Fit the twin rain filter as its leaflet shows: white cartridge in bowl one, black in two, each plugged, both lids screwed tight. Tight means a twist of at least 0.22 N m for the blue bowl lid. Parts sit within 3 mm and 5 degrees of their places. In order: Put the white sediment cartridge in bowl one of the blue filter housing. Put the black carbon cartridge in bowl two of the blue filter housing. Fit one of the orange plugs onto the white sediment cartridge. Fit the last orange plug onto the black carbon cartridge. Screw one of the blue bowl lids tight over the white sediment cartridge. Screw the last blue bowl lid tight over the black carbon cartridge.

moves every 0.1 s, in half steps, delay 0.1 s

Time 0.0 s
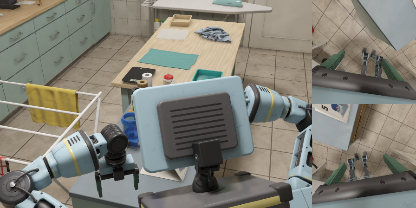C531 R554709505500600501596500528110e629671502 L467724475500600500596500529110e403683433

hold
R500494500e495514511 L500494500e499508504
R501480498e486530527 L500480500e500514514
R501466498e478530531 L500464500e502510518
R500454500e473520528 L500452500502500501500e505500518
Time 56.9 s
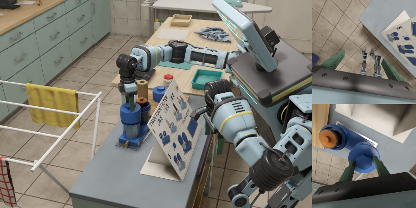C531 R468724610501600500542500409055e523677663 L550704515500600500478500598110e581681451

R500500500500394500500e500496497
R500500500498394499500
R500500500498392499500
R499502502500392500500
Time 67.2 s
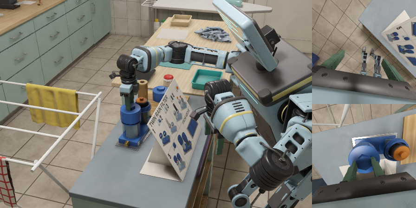C531 R468725610500600499535501594040e523679663 L550704515500600500478500598110e581681451

R500500500503606500500
R500500500504606498500
R498500499504608498500
R498500499501608498500
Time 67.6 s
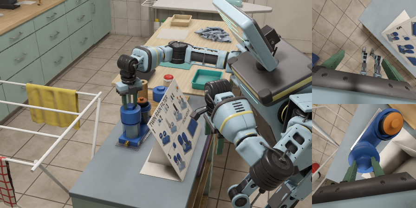C531 R468725610499600499591501541040e524679664 L550704515500600500478500598110e581681451

R498500499501606498500
R498500499501608498500e501492498
R498500499501608498500
R497500498501606498500
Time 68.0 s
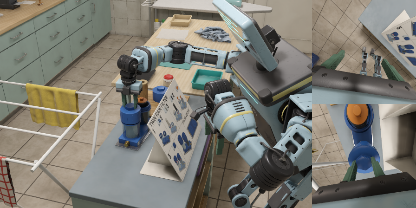C531 R468725610500600500593500462040e524678663 L550704515500600500478500598110e581681451

R496500499501606498500
R496500499500608500500
R496500499502608501500
R496500499503608500500
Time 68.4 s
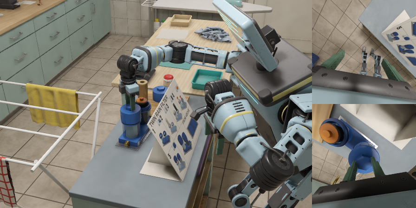C531 R468726610500600500538500408040e524678663 L550704515500600500478500598110e581681451

R496500499503608500500
R494500501503608500500
R494500501503608500500
R496500502503608500500e500490497
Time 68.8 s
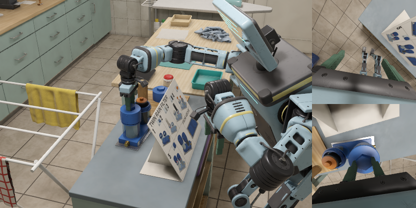C531 R468726610501600499460499408040e523678663 L550704515500600500478500598110e581681451

R496500502504608501500
R496500502504608501500
R496500502504606498500
R496500502503606500500
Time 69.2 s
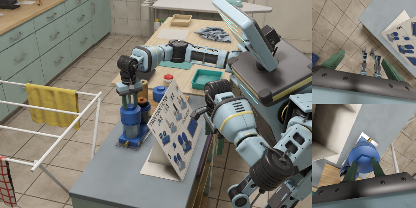C531 R468726610500600499406499465040e524677664 L550704515500600500478500598110e581681451

R498500503503590500500
R498500503501568498500
R498500503501538498500
R498500503501514498500
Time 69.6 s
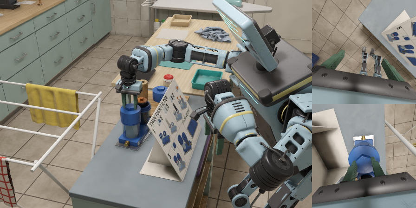C531 R468726610499600499404499529040e524677664 L550704515500600500478500598110e581681451

hold
hold
R500500500500500500500
hold
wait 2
